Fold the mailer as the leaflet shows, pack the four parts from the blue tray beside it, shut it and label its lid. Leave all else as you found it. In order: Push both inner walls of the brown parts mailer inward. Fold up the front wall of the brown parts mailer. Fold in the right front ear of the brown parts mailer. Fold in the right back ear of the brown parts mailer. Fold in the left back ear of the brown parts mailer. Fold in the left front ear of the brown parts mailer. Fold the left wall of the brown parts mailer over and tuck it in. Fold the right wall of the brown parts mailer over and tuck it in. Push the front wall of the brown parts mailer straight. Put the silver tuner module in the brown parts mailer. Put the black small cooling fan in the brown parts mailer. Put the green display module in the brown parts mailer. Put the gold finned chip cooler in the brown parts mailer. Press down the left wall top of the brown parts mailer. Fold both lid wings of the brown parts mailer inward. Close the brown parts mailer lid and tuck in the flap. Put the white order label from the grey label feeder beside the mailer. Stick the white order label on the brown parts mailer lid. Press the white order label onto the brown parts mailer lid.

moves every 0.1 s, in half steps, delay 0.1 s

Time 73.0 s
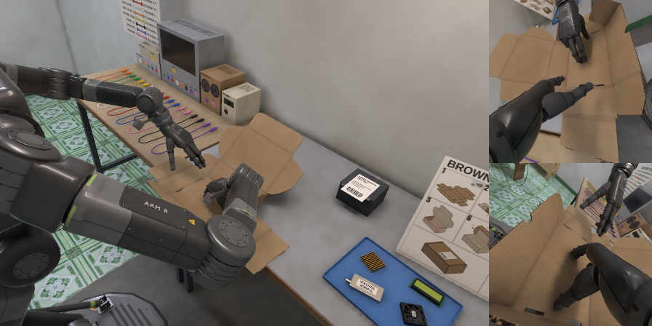C537 R491682429499600504440496580096t515487623i524606624m507605626r490540566l478539560e499614336 L453671473492600503405491530041t571412585i527359600m505352607r483375614l467407604e360613489

Lt492493495i500503503m500504504r500492493l498489492
Rt500507502 Lt496505507i501512511m500547522r501516511l500505503
Lt491514515i502519516m500597505r505571519l504536514
Rt500508502 Lt483520517i503522516m501600458r507602484l513572496
Rm499503501 Lt479518511i502516510m501560439r506581449l515570464
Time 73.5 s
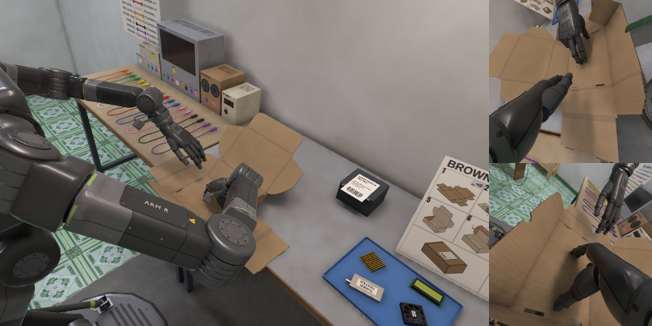C537 R491683429499600503440497580096t515487623i524606624m505609624r490540566l478539560e500614336 L453671473492600503405491530004t554403583i528369609m504400626r484383616l463394598e360613489

Rm499502501 Lt484510506i500511506r503536446l506542455
Lt492503500i499508503m500500486r501505473l506509467
Rt500509503m499501501 Lt498503502m500499496l504499491
Lt500502501i500503501r500499495l501499495
Rm499500502 Lt501502501m500500499r500499495
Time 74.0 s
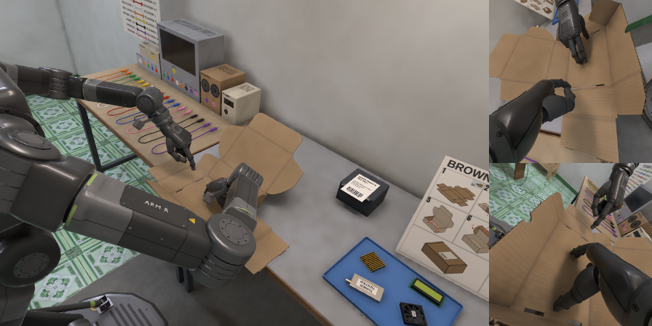C537 R491683429499600503440497580096t515487623i524606624m506609625r490540566l478539560e500614336 L453671473492600503405492530000t532420594i529389621m505460565r490464563l478463557e360613489

L500508524500498500500r500500498l500500498
L495516564500492500500t500501499r500499499l500500499
Rm500499501 L492522598500488500500r500499499
L492522610500488498500
Rt499509502 L506524602500490498500
